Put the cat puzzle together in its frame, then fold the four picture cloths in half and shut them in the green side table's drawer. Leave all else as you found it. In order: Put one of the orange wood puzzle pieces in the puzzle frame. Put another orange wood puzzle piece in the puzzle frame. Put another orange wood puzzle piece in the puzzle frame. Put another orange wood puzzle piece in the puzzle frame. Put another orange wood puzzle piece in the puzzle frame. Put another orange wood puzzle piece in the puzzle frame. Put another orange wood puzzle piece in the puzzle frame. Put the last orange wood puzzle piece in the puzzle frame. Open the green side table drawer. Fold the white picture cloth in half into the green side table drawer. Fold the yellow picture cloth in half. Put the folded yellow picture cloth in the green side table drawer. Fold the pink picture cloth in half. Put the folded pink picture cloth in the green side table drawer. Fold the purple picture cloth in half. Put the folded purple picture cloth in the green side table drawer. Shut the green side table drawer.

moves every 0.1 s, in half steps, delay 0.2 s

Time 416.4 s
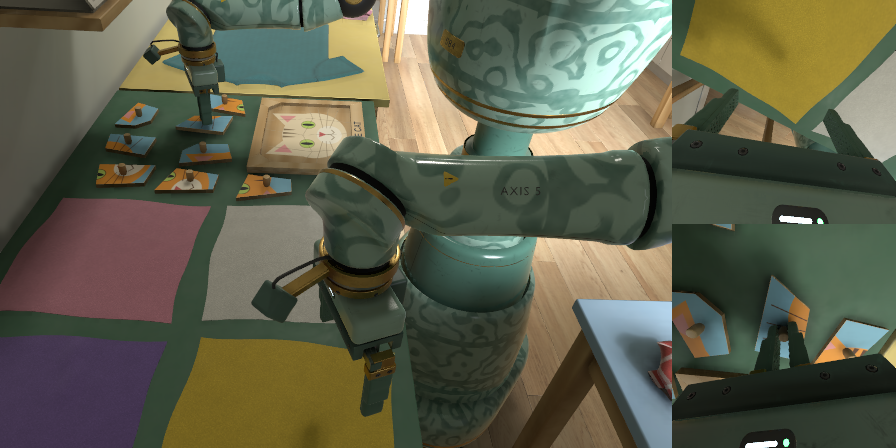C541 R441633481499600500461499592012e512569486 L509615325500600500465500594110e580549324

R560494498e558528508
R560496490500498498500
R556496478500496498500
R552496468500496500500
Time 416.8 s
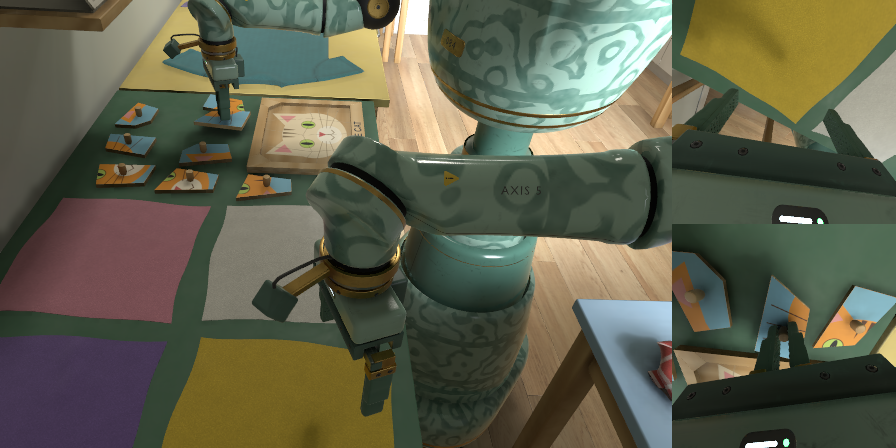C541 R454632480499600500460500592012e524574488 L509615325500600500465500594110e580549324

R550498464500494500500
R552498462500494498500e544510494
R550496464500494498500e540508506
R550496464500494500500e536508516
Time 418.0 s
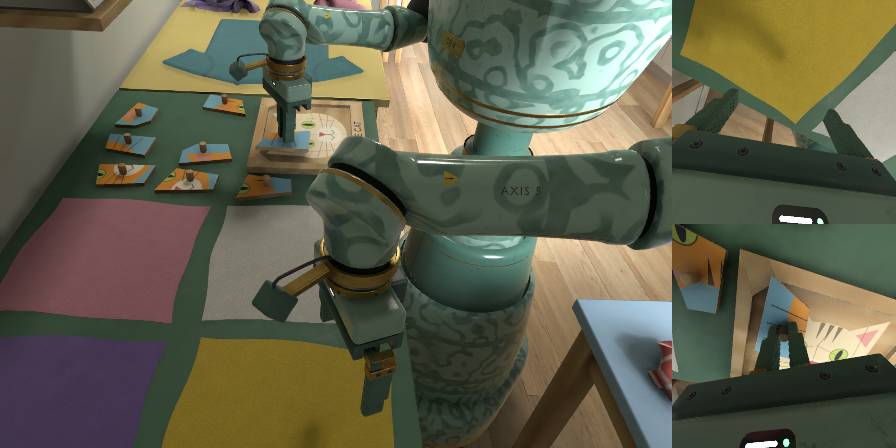C541 R486630457499600500449499586012e549579492 L509615325500600500465500594110e580549324

R560508494500498500500e546498514
R558510500e544498520
R548508502e534498520
R534504502
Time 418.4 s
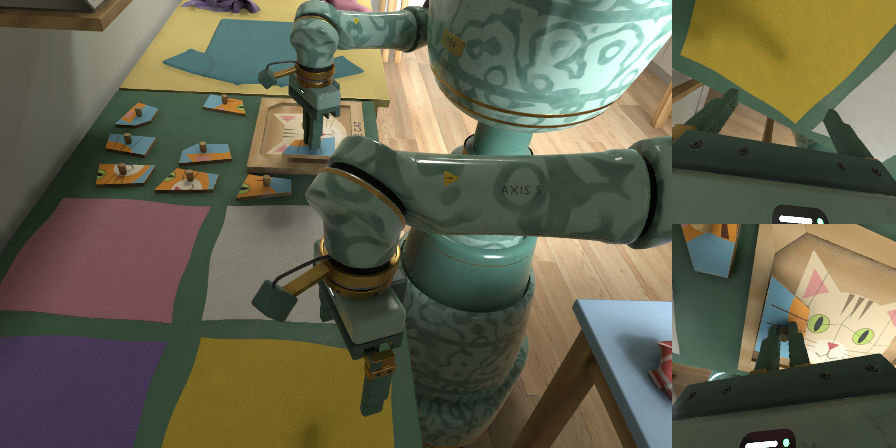C541 R500631455499600500448499586012e558579496 L509615325500600500465500594110e580549324

R518502500
hold
hold
hold
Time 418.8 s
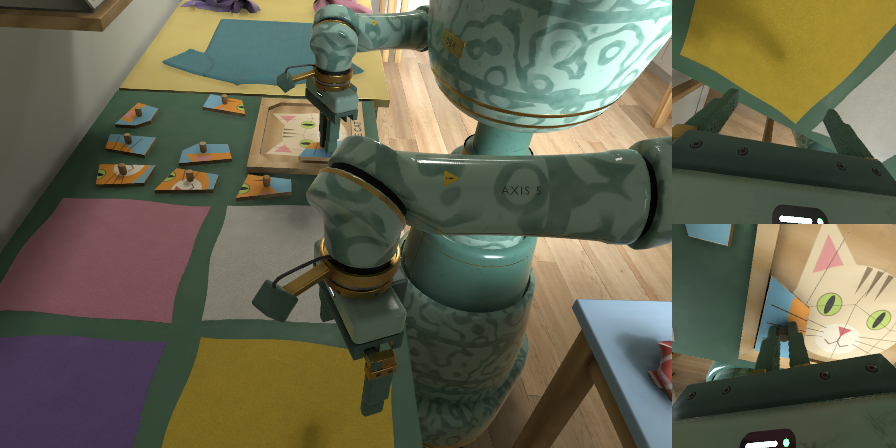C541 R503632455499600500448500586012e562579497 L509615325500600500465500594110e580549324

hold
R500500500
R502504500
R502508500
R502508502
R502506502
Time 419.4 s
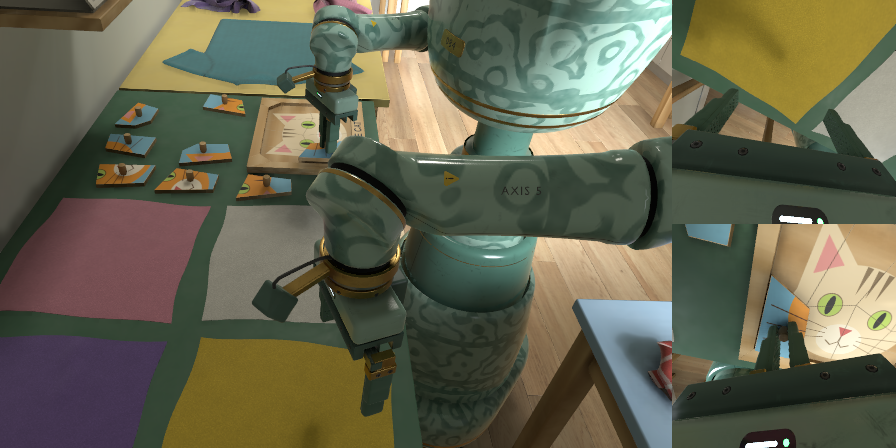C541 R504633455499600500448500586012e563579497 L509615325500600500465500594110e580549324

R500506500e494500506
R500506500e490502512
hold
R500502500
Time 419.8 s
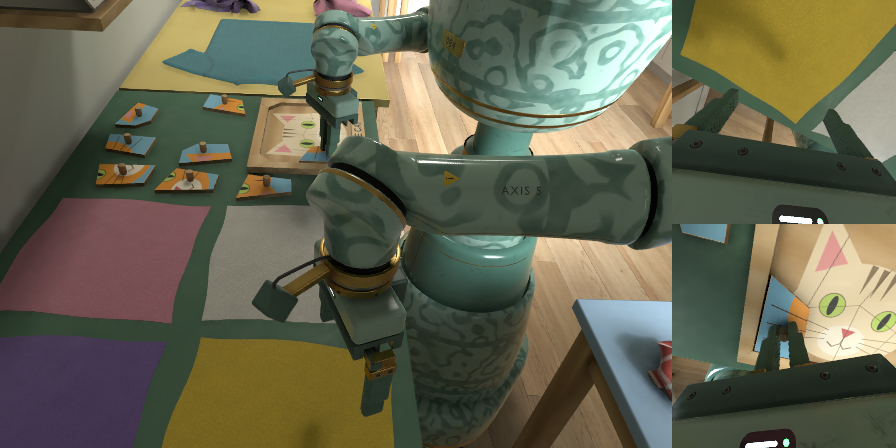C541 R504634455499600500449499586012e562579498 L509615325500600500465500594110e580549324

R500500500
hold
hold
hold
hold
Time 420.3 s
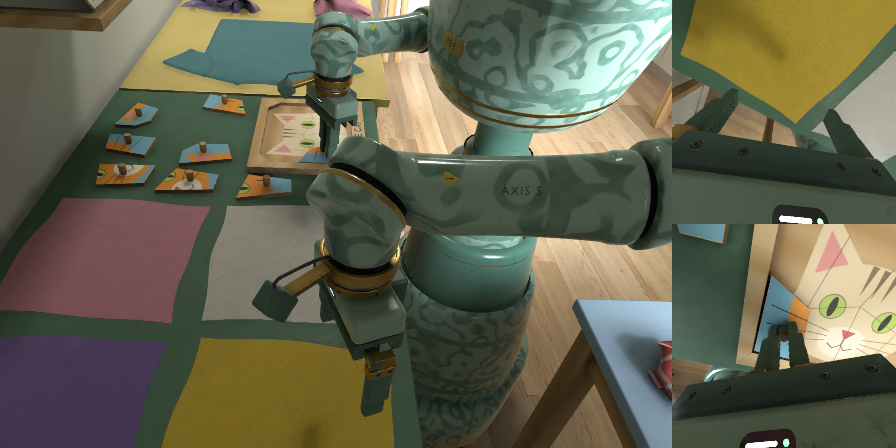C541 R504635455499600500448500586012e562579498 L509615325500600500465500594110e581549324

hold
R502498498
R504498496
R504500496
R504500498
hold
R502500500
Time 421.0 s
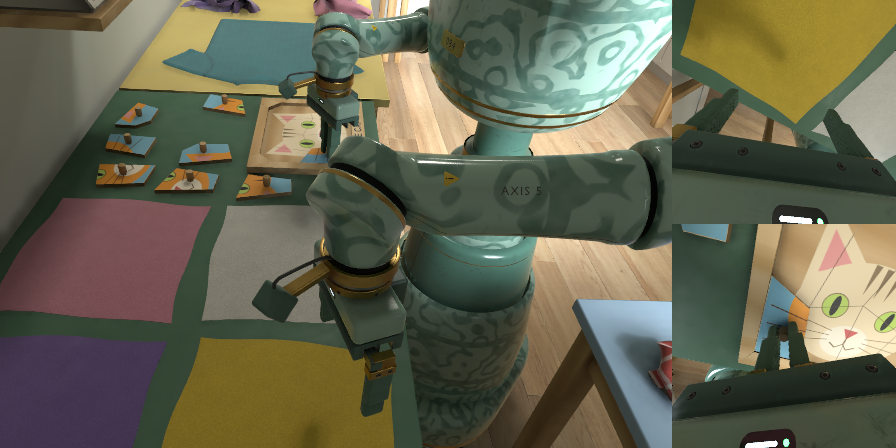C541 R504635454499600500448500586012e562579498 L509615325500600500465500594110e581549324

hold
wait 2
R502498500500500500522
hold
R500500500
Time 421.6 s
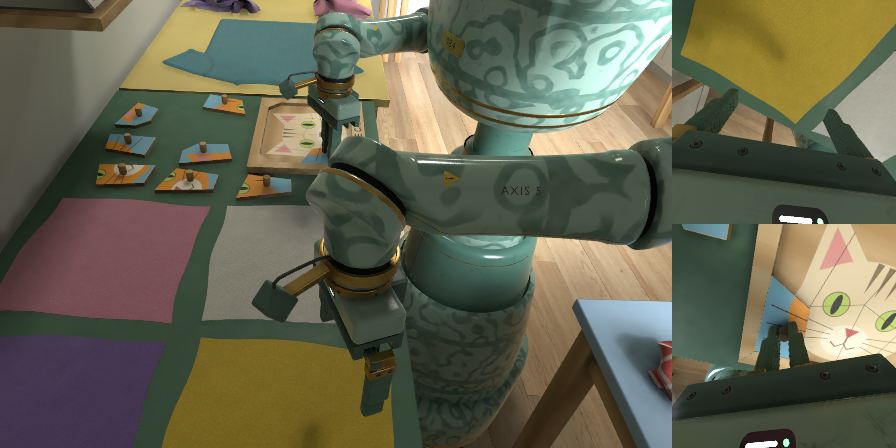C541 R505635454499600500448500586034e563579498 L509615325500600500465500594110e580549324

hold
hold
hold
R500484500
R496470502500498500505
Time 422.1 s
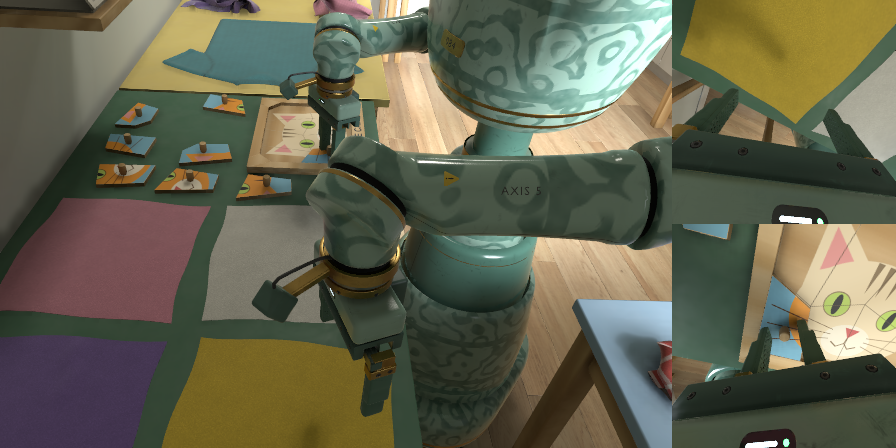C541 R505635454499600500448500586034e563579498 L509615325500600500465500594110e581549324

R482470512500488500500
R468474520500478498505
R458478524500472498500e444502536
R452484526500470500503e440500536
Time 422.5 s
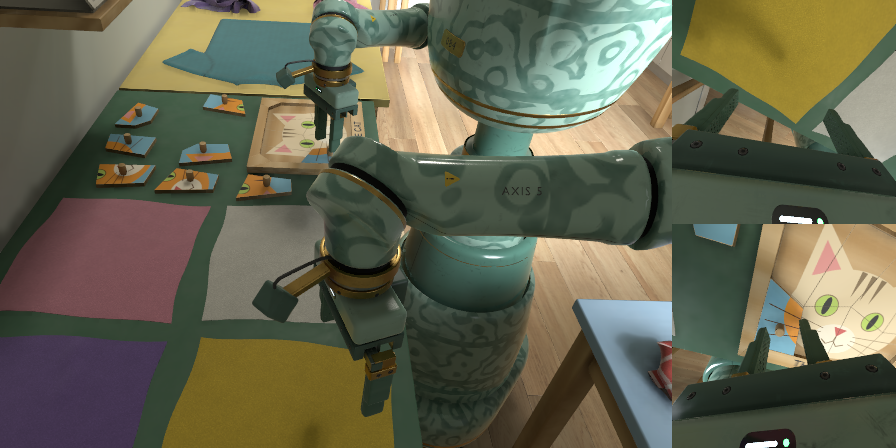C541 R501629456500600500441500581044e557579501 L509615325500600500465500594110e581549324

R450492528500468500500
R452496530500466498500
R452500530500468500500
R452504530500468500505e472496502
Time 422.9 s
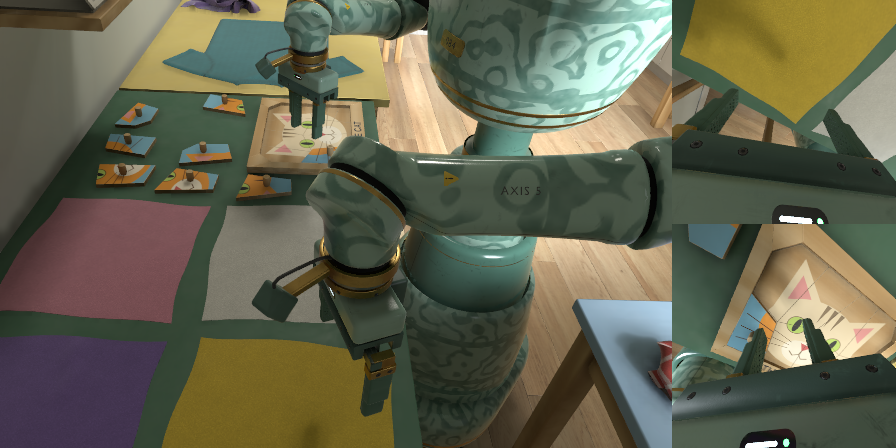C541 R489627463500600500421500561047e545579508 L509615325500600500465500594110e581549324

R454506528500468500500e482500486
R452504528500466500500e482500482
R454504528500466500500e482500482
R452504528500468502505e480498482
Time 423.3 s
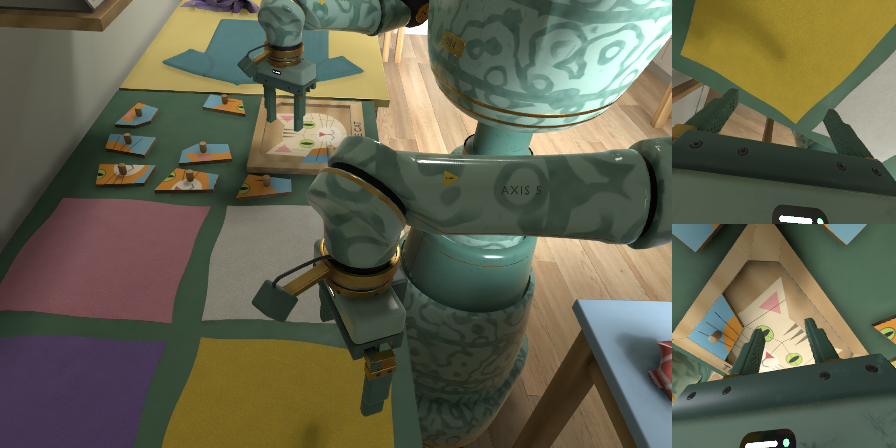C541 R478628469501600500408501539052e540579507 L509615325500600500465500594110e581549324

R452506528500468502500e478498482
R454506528502468500500e474498480
R454506530502468500500e474496480
R452504528500466502503e470492488
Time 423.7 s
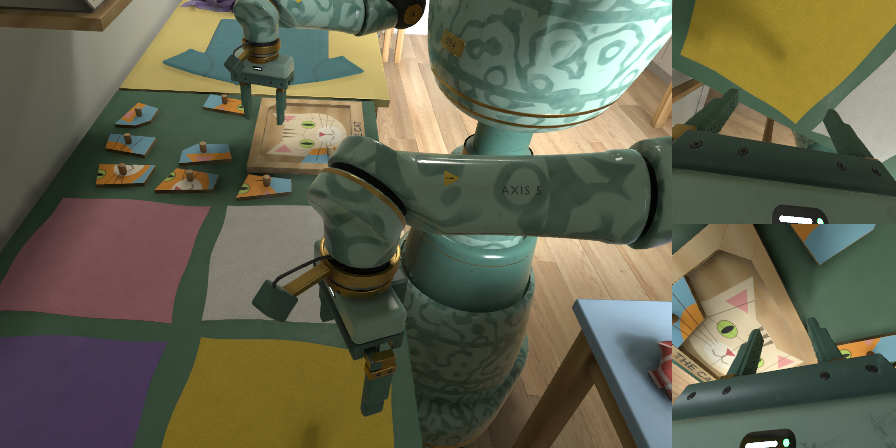C541 R467630476501600500401501515057e535578503 L509615325500600500465500594110e581549324

R450508524500466502500e466490486
R448512522500468500500e462490474
R448514514500468500500e458488472
R446516510502468502500e456484474
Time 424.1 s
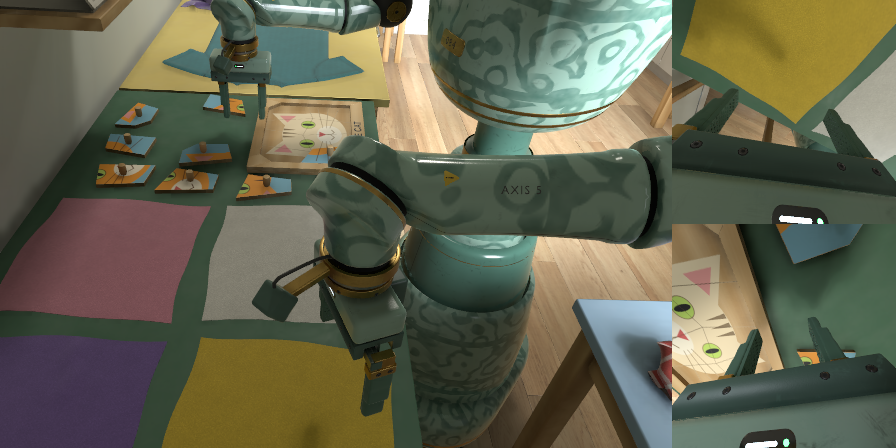C541 R457632480501600500400501492060e527576499 L509615325500600500465500594110e580549324

R456514508500474502500e462484476
R470510506500482502500e472488484
R484504502500490502500
hold
